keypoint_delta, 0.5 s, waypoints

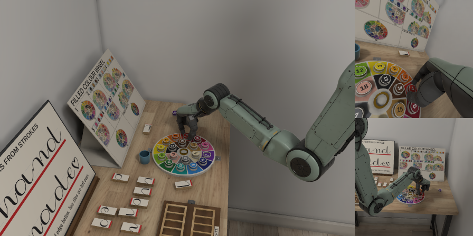R 52 781 971, 0 100 0, -59 0 81, 12, tips 20 34 148, 21 78 150, 9 55 75, -13 52 68. Base. Camera 815, 1 59 81, 100 -2 0

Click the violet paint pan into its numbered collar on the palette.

R486454553506499492496499506t500493500i499507500m499497513r500497510 B500500500
